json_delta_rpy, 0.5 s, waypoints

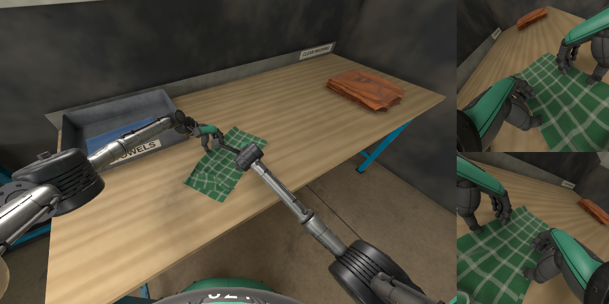R 542 -47 28, 14 16 -98, 93 -36 7, 45, tips 15 17 124, 21 77 125, 4 77 125, -13 78 121, -28 79 110. L 617 58 28, -10 -20 -98, -70 71 -7, 46, tips 15 -17 125, 21 -77 125, 4 -78 125, -13 -78 122, -27 -80 109. Base. Head 0 45. Camera 107 0 569, 67 0 -74, 0 -100 0

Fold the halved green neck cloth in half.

{"right": {"position": {"x": 1.0, "y": 1.0, "z": -13.6}, "thumb": {"thumb_x": 0.1, "thumb_y": -0.2, "thumb_z": 0.0}, "index": {"index_x": 0.0, "index_y": -0.1, "index_z": 0.0}, "middle": {"middle_x": 0.0, "middle_y": -0.8, "middle_z": 0.0}, "ring": {"ring_x": 0.0, "ring_y": -0.8, "ring_z": 0.0}, "little": {"little_x": 0.0, "little_y": -0.7, "little_z": 0.0}}, "left": {"position": {"x": -0.1, "y": -1.1, "z": -11.1}, "rotation": {"roll": 0.1, "pitch": 0.0, "yaw": 0.0}, "thumb": {"thumb_x": 0.0, "thumb_y": -0.2, "thumb_z": -0.3}, "index": {"index_x": 0.1, "index_y": 0.5, "index_z": 0.1}, "middle": {"middle_x": 0.0, "middle_y": -0.3, "middle_z": -0.3}, "ring": {"ring_x": 0.0, "ring_y": 0.2, "ring_z": 0.0}, "little": {"little_x": 0.0, "little_y": 0.2, "little_z": 0.0}}}
